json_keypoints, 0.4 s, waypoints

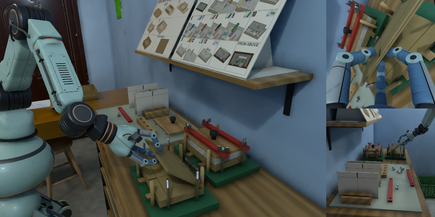R 204 -601 139, 73 -34 -59, -55 22 -81, 21, tips 0 -19 146, 15 10 147, -16 10 146. Base. Camera -191 -1073 513, 64 69 -35, 72 -69 -4
{"arm": {"points": [115.8, -560.3, 209.3, 214.9, -606.0, 155.4, 192.4, -596.9, 122.0], "thumb": [0.0, -19.3, 146.5], "index": [15.5, 9.8, 146.7], "middle": [-15.7, 9.6, 146.3]}, "base": [0.0, 0.0, 0.000]}

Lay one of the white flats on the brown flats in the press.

{"arm": {"points": [65.5, -545.0, 129.3, 172.4, -588.4, 90.5, 154.3, -580.9, 54.2], "thumb": [0.0, -19.2, 146.5], "index": [15.6, 10.1, 146.0], "middle": [-16.0, 9.5, 146.4]}, "base": [-0.1, -0.2, 0.000]}
